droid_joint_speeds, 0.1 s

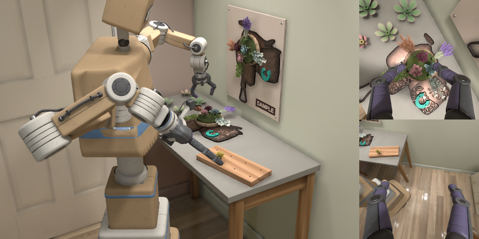R joints 84 118 -46 139 -64 36 -172, 262 -391 411, 53 42 -74, 61 -79 -1, 126, tips 0 -74 146, 0 74 147. L joints 102 85 -119 100 -73 -30 -70, 287 651 161, 11 45 -88, 99 6 15, 60, tips 0 39 146, 0 -38 147. Torso joints 550. Base. Camera 256 -1435 983, -4 91 -42, 100 3 -3

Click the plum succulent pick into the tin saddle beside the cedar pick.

[0.00, 0.00, 0.00, 0.00, 0.00, 0.00, 0.00, 0.00, 0.000, 0.000, 0.000, 0.000, 0.000, 0.000, 0.02, 0.11, 0.03, 0.22, -0.06, -0.15, 0.08, 0.52, 0.000, 0.000, 0.000, 0.000, 0.000, 0.000, 0.000, 0.000, 0.000, 0.00]
